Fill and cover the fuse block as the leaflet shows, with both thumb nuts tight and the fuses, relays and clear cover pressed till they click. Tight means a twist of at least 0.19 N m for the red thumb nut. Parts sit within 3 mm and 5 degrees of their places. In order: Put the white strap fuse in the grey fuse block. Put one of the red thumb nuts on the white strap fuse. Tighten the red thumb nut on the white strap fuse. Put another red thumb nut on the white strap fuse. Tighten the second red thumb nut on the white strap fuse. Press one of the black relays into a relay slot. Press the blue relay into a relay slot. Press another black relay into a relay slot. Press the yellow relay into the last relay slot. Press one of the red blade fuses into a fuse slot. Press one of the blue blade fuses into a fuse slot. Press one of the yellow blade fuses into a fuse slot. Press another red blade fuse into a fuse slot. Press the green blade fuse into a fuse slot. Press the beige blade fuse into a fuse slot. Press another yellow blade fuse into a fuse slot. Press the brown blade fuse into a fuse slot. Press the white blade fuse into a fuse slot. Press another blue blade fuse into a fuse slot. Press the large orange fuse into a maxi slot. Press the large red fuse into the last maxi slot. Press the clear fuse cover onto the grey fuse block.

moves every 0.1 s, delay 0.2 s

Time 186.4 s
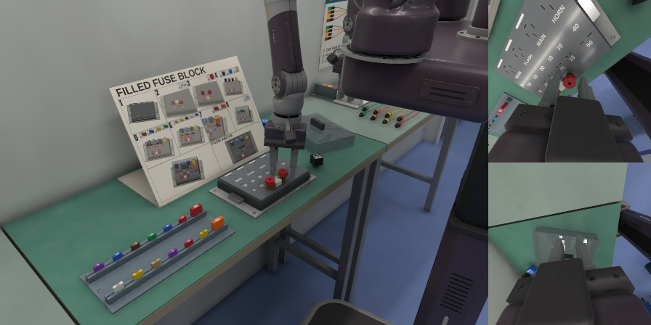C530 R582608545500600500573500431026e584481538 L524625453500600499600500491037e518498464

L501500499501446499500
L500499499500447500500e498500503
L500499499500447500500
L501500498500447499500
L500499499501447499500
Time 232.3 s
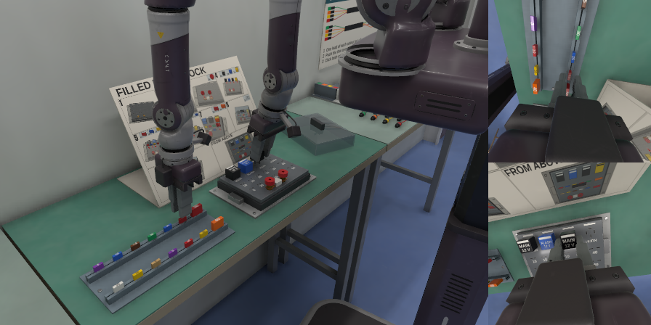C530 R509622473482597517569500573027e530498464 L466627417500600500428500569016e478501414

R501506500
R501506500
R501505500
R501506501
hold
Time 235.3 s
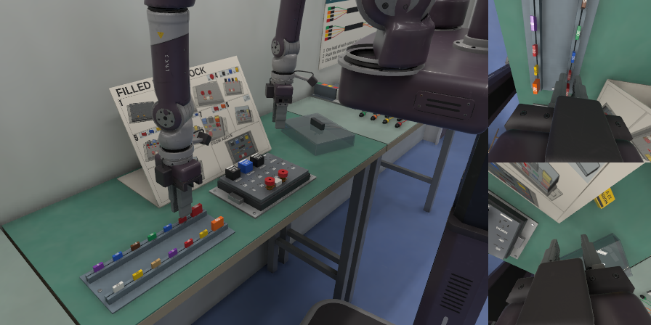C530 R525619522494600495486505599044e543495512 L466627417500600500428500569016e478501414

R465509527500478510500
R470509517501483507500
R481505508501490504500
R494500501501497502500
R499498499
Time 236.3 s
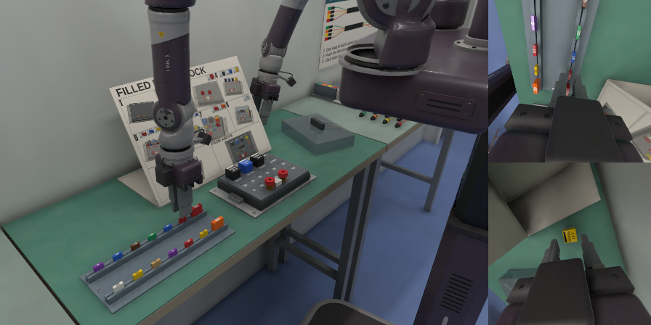C530 R510624538480597487447501585044e550509522 L466627417500600500428500569016e478501414

hold
hold
R501509500500500501500
R501518500
R501517500
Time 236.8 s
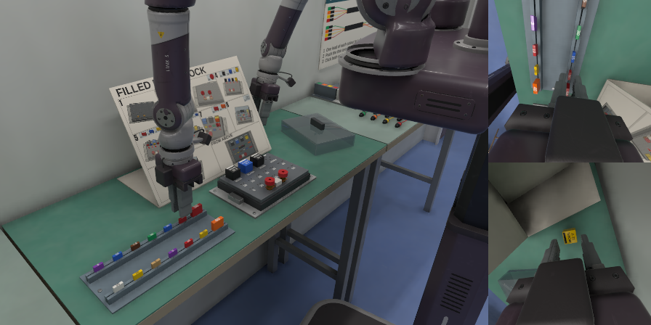C530 R509625538480597487447500585044e549510522 L466627417500600500428500569016e478501414

R501511500
R502505500
R501501500
hold
hold
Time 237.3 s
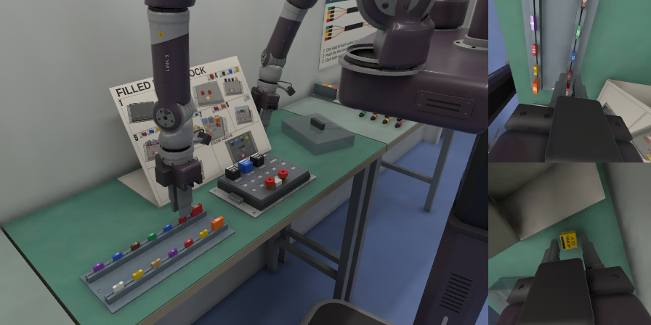C530 R509632538480597487447500585044e549517522 L466627417500600500428500569016e478501414

R501499500500500500460
R501499500500500500460
R501499499500500500472
hold
hold
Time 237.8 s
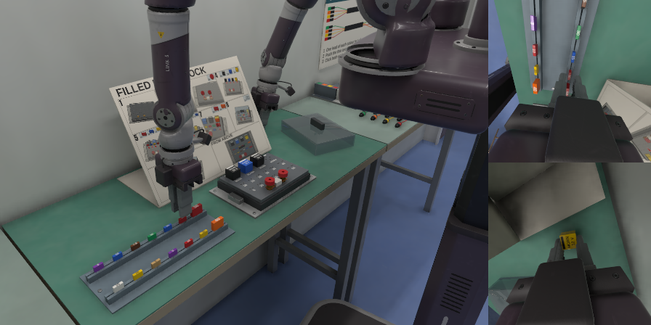C530 R509632538480597487447500585027e549517522 L466627417500600500428500569016e478501414

hold
hold
hold
R502499500
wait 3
R501485500
R502473499500503500500
R511478493498514498500
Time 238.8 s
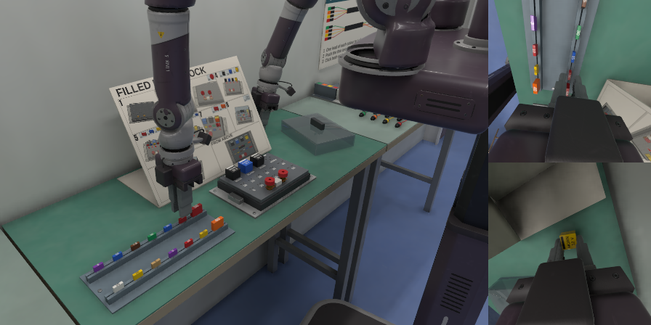C530 R510632538480597487447500585027e549517522 L466627417500600500428500569016e478501414

R519487487496525495500
R524492483496533492500
R527494480497537490500
R526494478498539490500
R523494475499540491500
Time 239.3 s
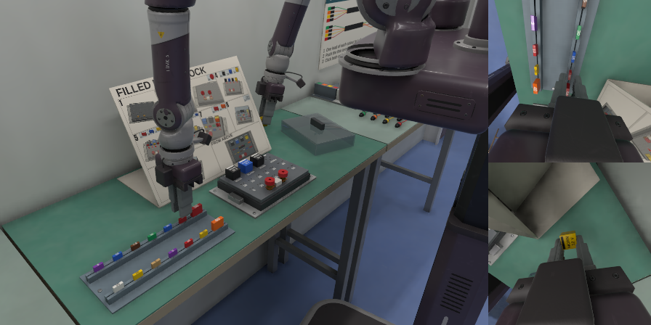C530 R516623533482598490480506598027e550504520 L466627417500600500428500569016e478501414

R518495472500540491500
R513495470501539492500
R507496472501535494500
R503497475501531495500
R500498478501527496500
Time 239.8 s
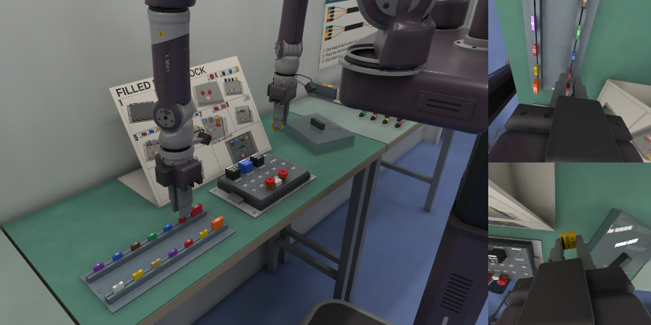C530 R526620521494600497547506588027e542495512 L466627417500600500428500569016e478501414

R499499483502521497500
R499499487502517498500
R499499489502516499500
R499499489502515498500
R498499486502517498500
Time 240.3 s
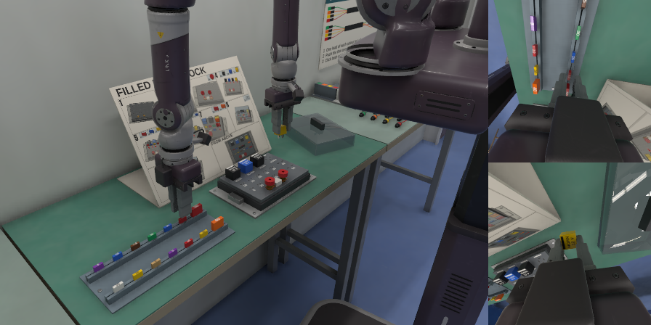C530 R526619508502600502587498550027e533493503 L466627417500600500428500569016e478501414

R494499480504526497500
R492499475506534496500
R488498472508538497500e496505463
R487500471509540498500e499508463
R489500471511539499500e500510465
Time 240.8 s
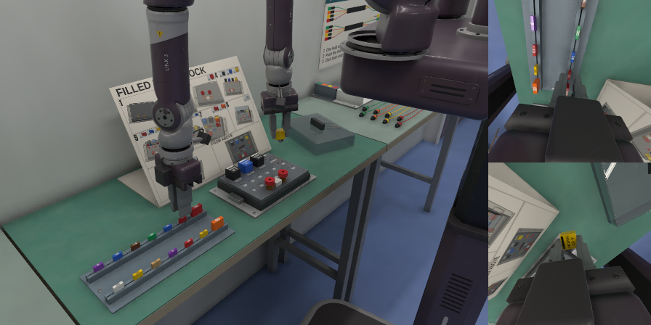C530 R523619498507599508599493507027e528493491 L466627417500600500428500569016e477500414

R489498474511538500500
R490500478509532502500
R492503484505523503500
R496503492502513503500
hold
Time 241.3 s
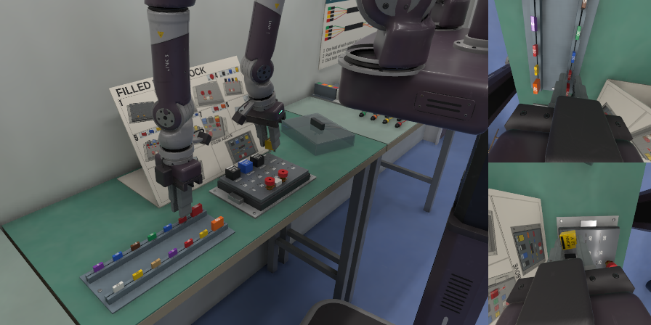C530 R516620483517597517580497440027e527498473 L466627417500600500428500569016e478500414

R502499500500500500500
hold
hold
hold
R498502501500500501500
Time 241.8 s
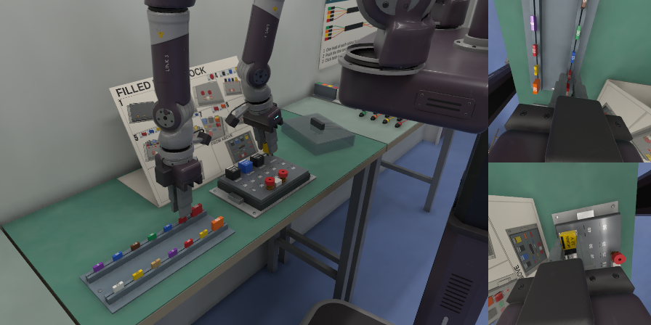C530 R514620481517597517572499431027e526499472 L466627417500600500428500569016e478501414

R496505502500499502500
R498506501
R501506500
R501506500
R501506500
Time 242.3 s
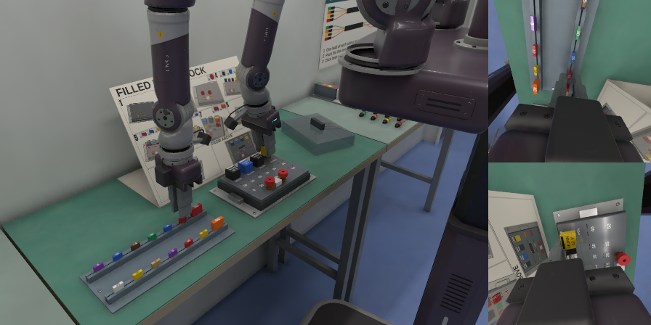C530 R513622481516597517573500432027e526501472 L466627417500600500428500569016e478501414

R500506500
R500505500
R501505500499500501500
R501506500
hold
